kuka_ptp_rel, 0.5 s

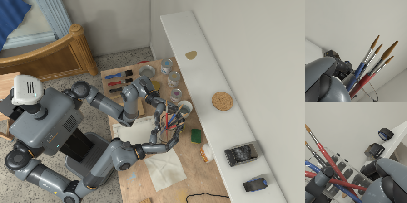R joints 70 13 -31 92 38 -42 110, 616 212 1452, -4 100 0, 100 4 1, 40, tips 17 16 123, 26 74 124, 6 71 124, -15 73 121. L joints 60 14 17 115 28 -86 89, 622 191 1520, 51 -86 0, -86 -51 1, 57, tips 17 -9 123, 27 -82 125, 6 -82 125, -16 -84 121. Torso joints 732. Camera 692 -65 2240, -22 39 -89, 86 51 1

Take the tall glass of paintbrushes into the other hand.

R: GRIP(25.3)
L: GRIP(88.6)
L: SET_thumb({thumb_x -0.1, thumb_y 11.8, thumb_z 0.1})
L: SET_index({index_x 0.6, index_y -13.3, index_z 0.2})
L: SET_middle({middle_x 0.0, middle_y -13.9, middle_z 0.1})
L: SET_ring({ring_x -1.5, ring_y -12.4, ring_z 0.1})
